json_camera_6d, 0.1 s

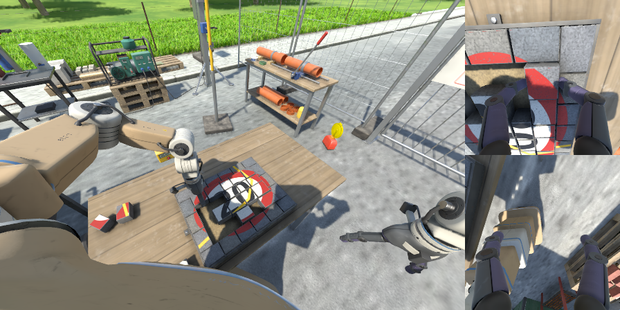R 380 258 411, 0 68 73, 88 35 -32, 126, tips 0 -74 146, 0 74 147. L -145 184 675, 0 68 73, -53 -62 58, 48, tips 0 33 146, 0 -32 147. Base. Camera 1484, 0 -68 -73
{"right": {"position": [0.380, 0.258, 0.411], "rotation": [0.474, -0.645, 0.599, 0.880, 0.347, -0.323], "gripper": 0.126, "thumb": [0.000, -0.074, 0.146], "index": [0.000, 0.074, 0.147]}, "left": {"position": [-0.145, 0.184, 0.675], "rotation": [-0.846, 0.391, -0.363, -0.534, -0.619, 0.576], "gripper": 0.048, "thumb": [0.000, 0.033, 0.146], "index": [0.000, -0.032, 0.147]}, "base": [0.000, 0.000, 0.000]}

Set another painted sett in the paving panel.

{"right": {"position": [0.380, 0.258, 0.411], "rotation": [0.474, -0.645, 0.599, 0.881, 0.347, -0.323], "gripper": 0.126, "thumb": [0.000, -0.074, 0.146], "index": [0.000, 0.074, 0.147]}, "left": {"position": [-0.145, 0.181, 0.672], "rotation": [-0.846, 0.391, -0.363, -0.534, -0.616, 0.579], "gripper": 0.035, "thumb": [0.000, 0.032, 0.145], "index": [0.000, -0.030, 0.146]}, "base": [0.000, 0.000, 0.000]}
